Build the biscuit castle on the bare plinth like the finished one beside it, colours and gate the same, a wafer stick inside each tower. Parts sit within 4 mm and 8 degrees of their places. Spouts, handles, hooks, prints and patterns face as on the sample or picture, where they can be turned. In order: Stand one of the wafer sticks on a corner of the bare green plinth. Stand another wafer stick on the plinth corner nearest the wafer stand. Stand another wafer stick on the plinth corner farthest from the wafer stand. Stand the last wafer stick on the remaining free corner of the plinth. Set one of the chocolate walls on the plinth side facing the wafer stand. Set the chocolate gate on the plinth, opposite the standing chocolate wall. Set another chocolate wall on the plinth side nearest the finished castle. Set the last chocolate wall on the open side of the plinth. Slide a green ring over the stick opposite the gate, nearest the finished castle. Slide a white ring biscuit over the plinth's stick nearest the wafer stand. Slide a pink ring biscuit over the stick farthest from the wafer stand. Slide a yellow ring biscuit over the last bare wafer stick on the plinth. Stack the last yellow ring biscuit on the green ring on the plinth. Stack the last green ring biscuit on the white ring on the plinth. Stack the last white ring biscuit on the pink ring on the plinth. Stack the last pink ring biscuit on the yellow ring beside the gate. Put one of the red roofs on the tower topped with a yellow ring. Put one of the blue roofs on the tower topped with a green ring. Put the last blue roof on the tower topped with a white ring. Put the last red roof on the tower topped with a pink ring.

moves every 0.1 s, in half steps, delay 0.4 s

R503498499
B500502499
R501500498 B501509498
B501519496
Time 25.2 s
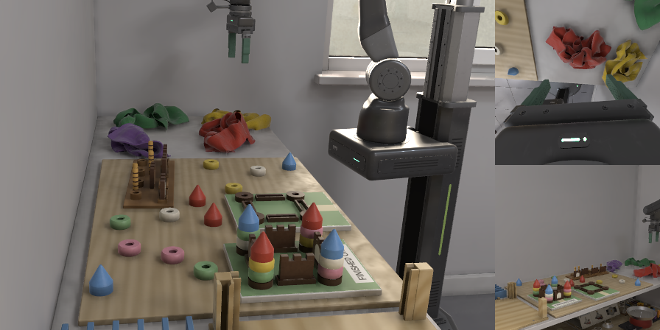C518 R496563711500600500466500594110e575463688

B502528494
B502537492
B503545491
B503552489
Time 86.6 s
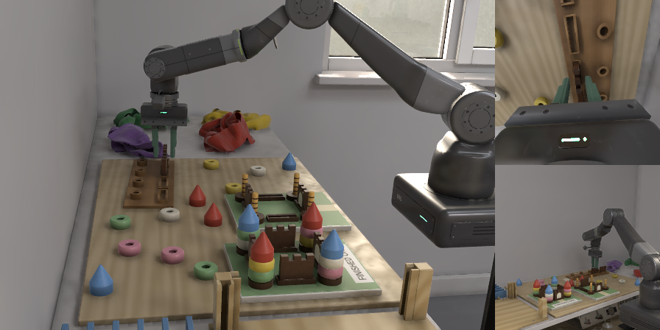C518 R453612609500600500400500493029e534514585

R501496498500500500479
R501498498
hold
hold
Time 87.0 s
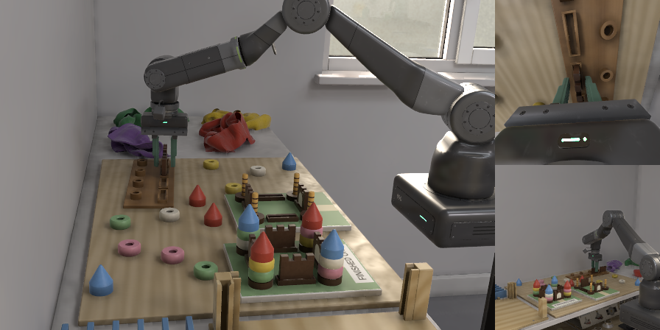C518 R453617609500600500400500493029e533516585

hold
hold
hold
hold
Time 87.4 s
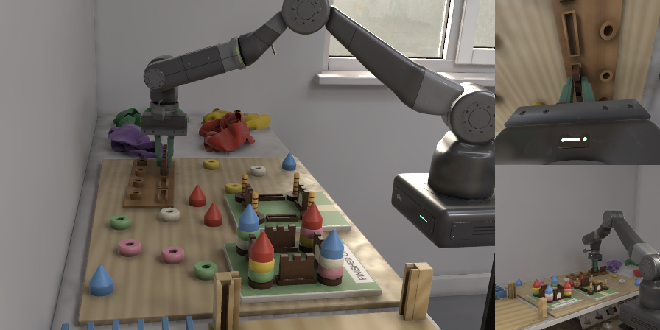C518 R453617609500600500400500493009e533516585

R503478499
R506456496500502500500
R522434481500510500500
R539428463500520500500
R554436450500530500500
R562456441500536500500
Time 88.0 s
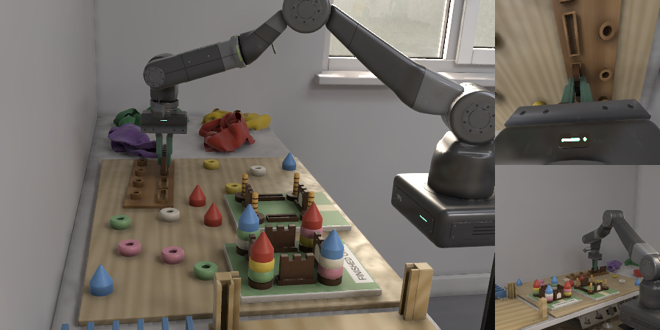C518 R453614609500600500400500494009e533515585

R566474438500538500500
R567482436500540500500
R568486437500540500500
R569488435500538500500
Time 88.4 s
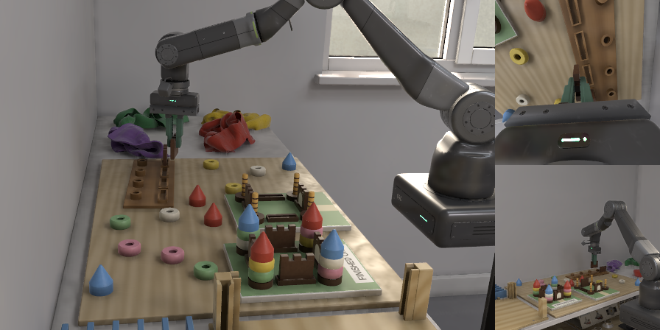C518 R462601601500600500401500510009e541503582

R569490435500538500500
R569492435498540499500
R568492437498540499500
R568490437501540498500
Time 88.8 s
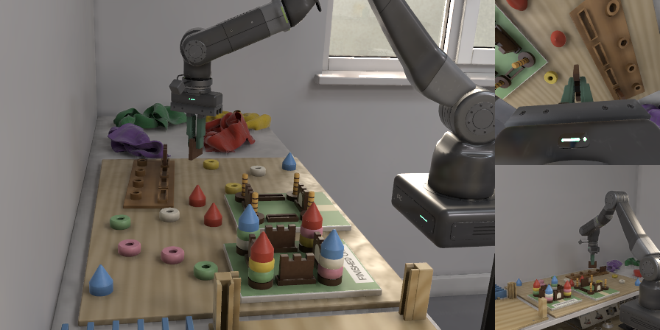C518 R476597588499600500408499539009e552490575

R568490437501538498500
R569490435500538500500
R568492437498540499500
R568494437498540499500
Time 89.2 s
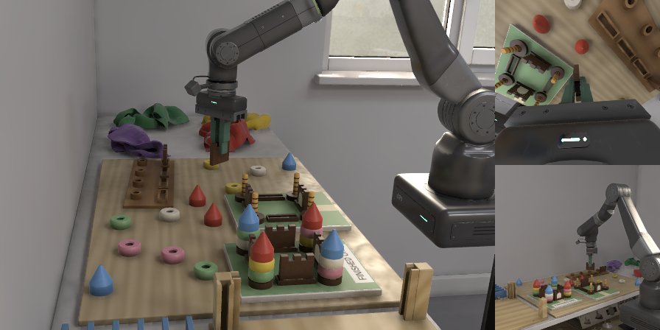C518 R490596574499600500423499563009e562481568

R568500437500538500500
R568508437500538500500
R564522441498538499500
R557536447498536499500
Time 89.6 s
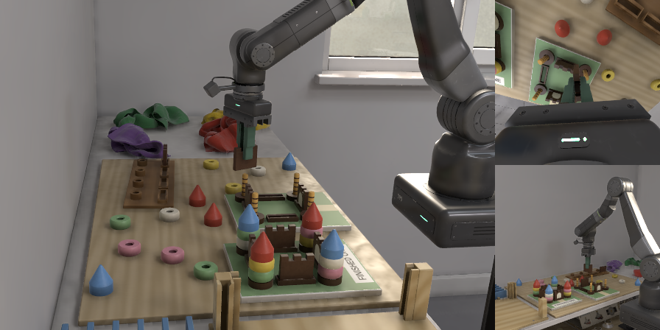C518 R505594561500600500444500583009e573475563

R544552461500530500500
R530562474500522500500
R517554488
R507536494498504499500
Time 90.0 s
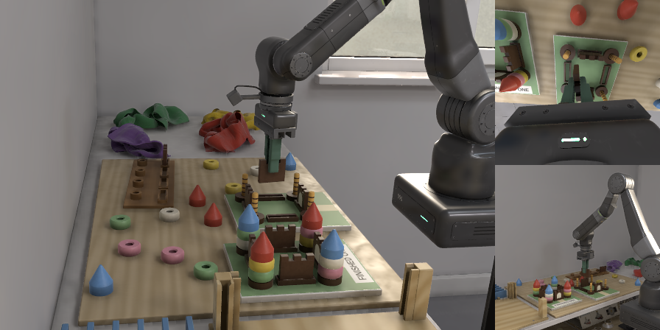C518 R518598548500600500469500595009e581472557

R504518500
R502508501
hold
hold
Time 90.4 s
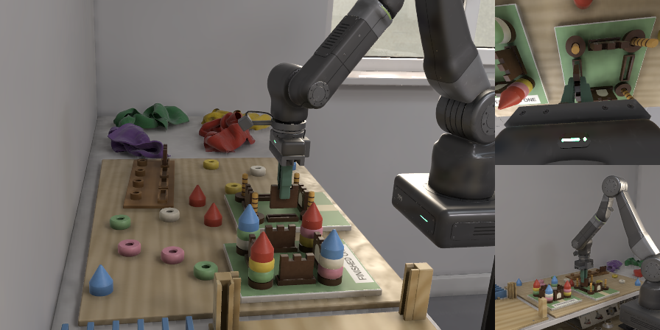C518 R524609542500600501482499598009e577475551

hold
hold
R501498503
hold
R503498503
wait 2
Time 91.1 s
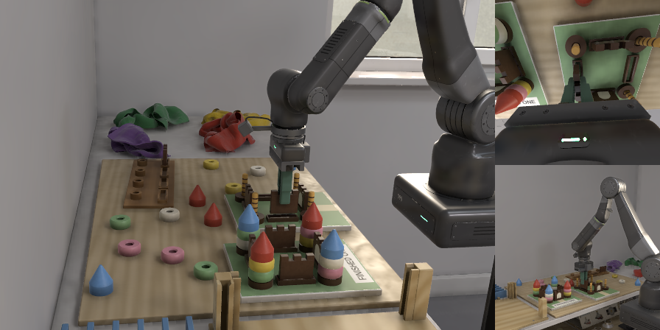C518 R524611542500600500482500598009e575476550

hold
R499508502
R499518502
R501520503
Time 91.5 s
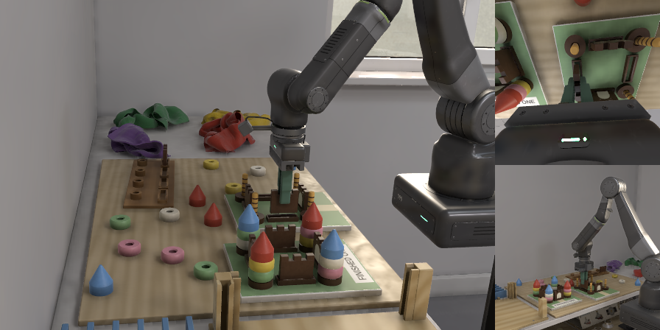C518 R524611543500600500482500598009e576476550

R502516501500498500510
R502510501
hold
hold
hold
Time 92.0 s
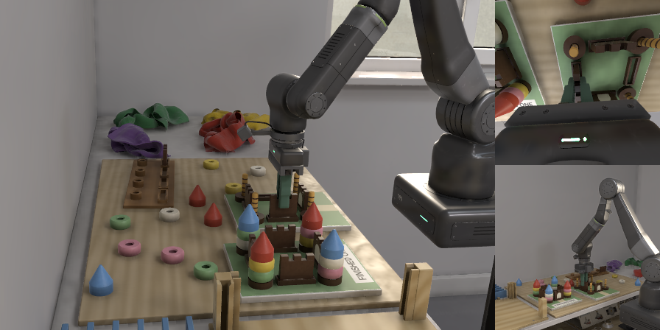C518 R523614543500600500482500598009e573478549

hold
R502478501
R502454501500502500510
R499424506499506502500
R494408513500512500500
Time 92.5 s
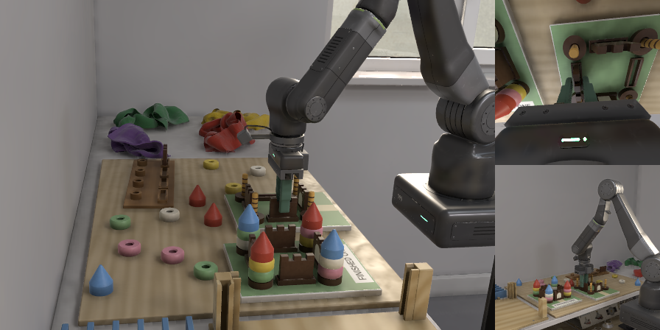C518 R523616543500600500481500598019e572479549

R481406527500522500500
R466420541500532500500
R455444556500538500500
R449464564500540500500
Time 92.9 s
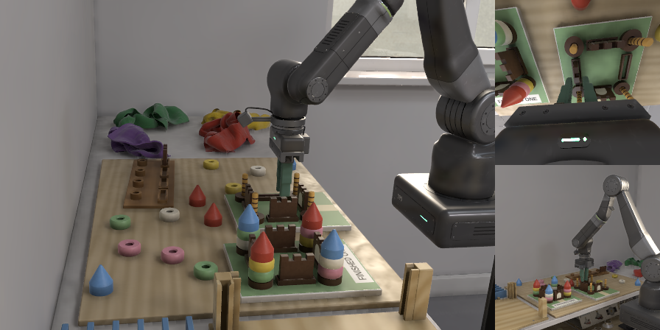C518 R523604543500600500485500599019e578474552

R443484571500540500500
R443498573502538501500
R443508573502538501500
R443512571500540500500
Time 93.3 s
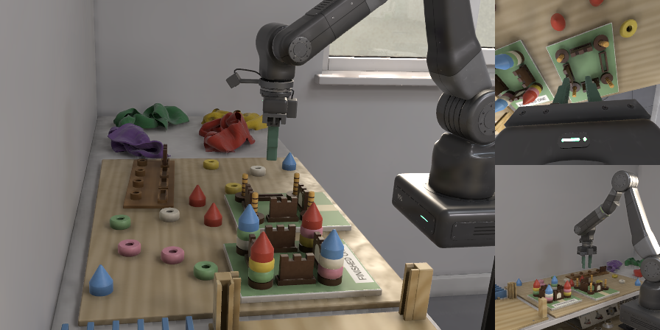C518 R515589553500600500508500600029e585469560

R443512571500540500500
R443512571500538500500
R443512573502538501500
R443512573502538501500
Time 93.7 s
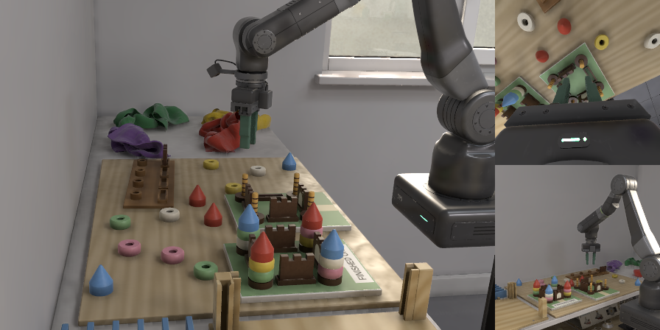C518 R503589568500600500536500593029e577472565

R442510570502538501500
R442510570500540500500
R443512571499540502500
R443512571501538503500
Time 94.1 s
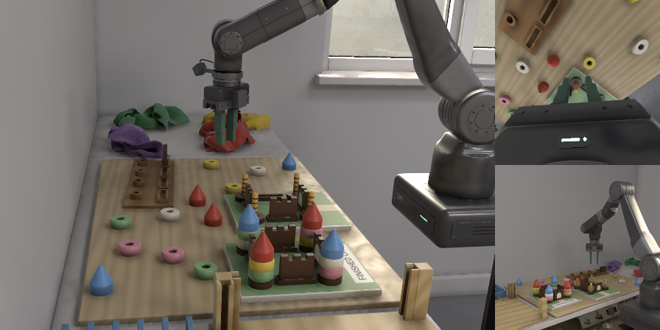C518 R490592583501600500562500579029e566479571

R444512569502538501500
R444512569500538500500
R443512571500538500500
R443512571502538501500
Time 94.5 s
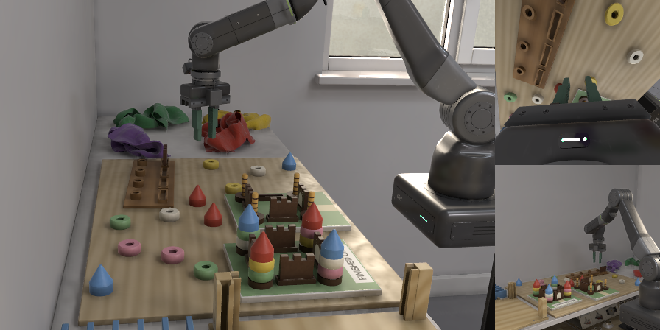C518 R477595598500600500582500558029e555487578

R444518569502536501500
R446520565501532503500
R455524556499524502500
R465524543500514500500
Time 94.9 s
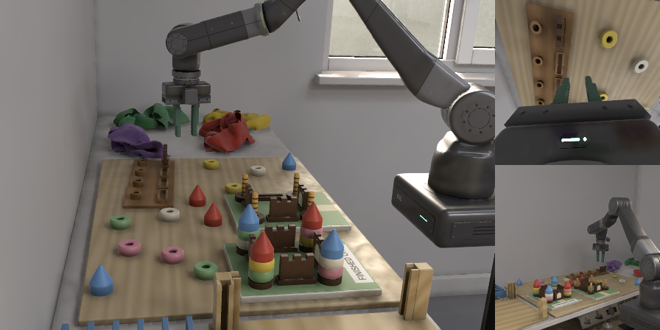C518 R465598614501600500595499533029e545498586

R479526528502506501500
R490524513
hold
R501502498
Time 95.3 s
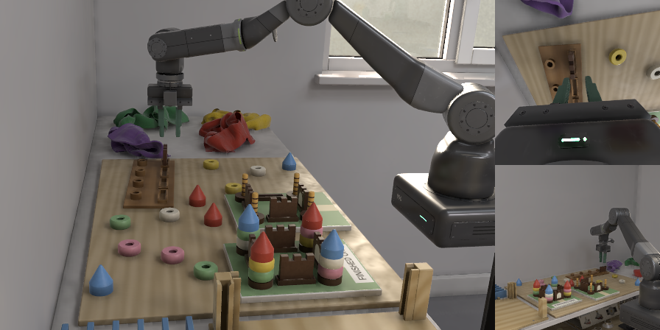C518 R454603627501600500599499512029e536512594

hold
hold
hold
hold
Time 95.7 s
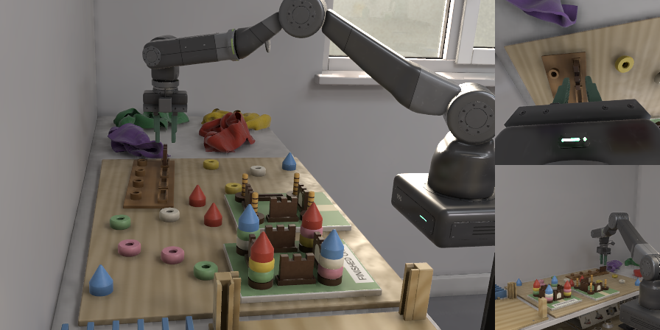C518 R451607630500600500599500511029e533519596

hold
R502496496
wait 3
R503510499500502500500
R503524497500504500500
R503536497
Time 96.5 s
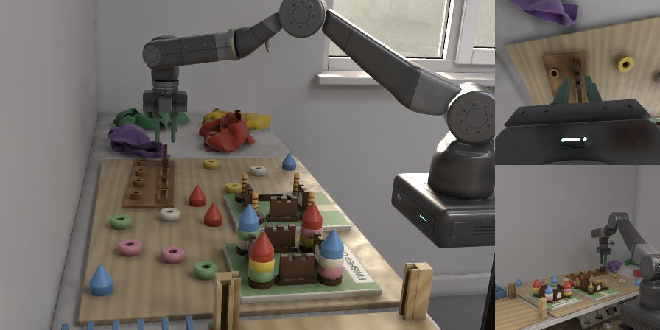C518 R451607629500600500599500511029e533519596

R501538498
R503532499
R503520499
hold
hold
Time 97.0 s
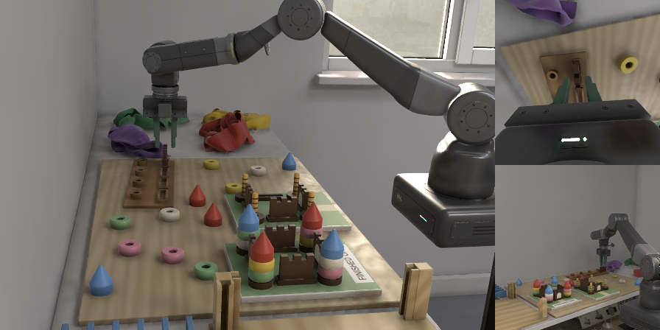C518 R451611629500600500600500509029e532521596

R501498498500500500479
hold
hold
hold
